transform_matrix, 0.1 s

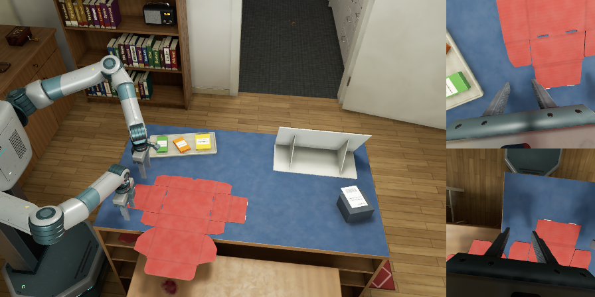R 604 -62 52, 0 0 -100, 4 100 0, 59. L 615 180 52, -1 0 -100, -4 -100 0, 60. Base. Camera 1117 -955 1429, -7 69 -72, 99 11 1
right matrix: -0.999 0.042 -0.004 0.604 0.042 0.999 -0.001 -0.062 0.004 -0.002 -1.000 0.052; gripper: 0.059
left matrix: 0.999 -0.043 -0.005 0.615 -0.043 -0.999 -0.001 0.180 -0.005 0.002 -1.000 0.052; gripper: 0.060
base: 0.000 0.000 0.000

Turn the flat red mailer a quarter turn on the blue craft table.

right matrix: -0.999 0.042 0.000 0.605 0.042 0.999 0.000 -0.060 0.000 0.000 -1.000 0.019
left matrix: 0.999 -0.048 -0.001 0.616 -0.048 -0.999 -0.002 0.181 -0.001 0.002 -1.000 0.019
